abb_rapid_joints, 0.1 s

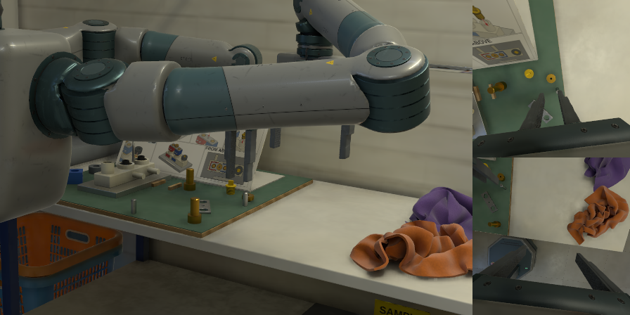R joints 116 78 -91 124 -71 107 -131, 417 -435 219, 0 0 -100, 0 -100 0, 128. L joints 96 -9 -96 64 -81 86 -107, 619 -175 83, 0 1 -100, 0 -100 -1, 35. Torso joints 546. Base. Camera -775 -967 495, 84 49 -23, 51 -86 4
T_ROB_R: MoveAbsJ [115.6,77.9,-90.6,124.1,-71.5,106.9,-130.9], vmax, fine, tool0;
T_ROB_R: g_MoveTo 128.0;
T_ROB_L: MoveAbsJ [96.2,-9.2,-96.4,64.2,-81.3,86.2,-107.2], vmax, fine, tool0;
T_ROB_L: g_MoveTo 34.6;
Set_torso [545.7];
Set_base [0.0,0.0,0.0];

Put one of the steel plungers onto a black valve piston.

T_ROB_R: MoveAbsJ [115.6,77.8,-90.6,124.2,-71.5,106.9,-130.9], vmax, fine, tool0;
T_ROB_L: MoveAbsJ [95.0,-11.7,-96.9,61.6,-82.2,85.1,-107.4], vmax, fine, tool0;
Set_base [0.1,0.0,0.0];
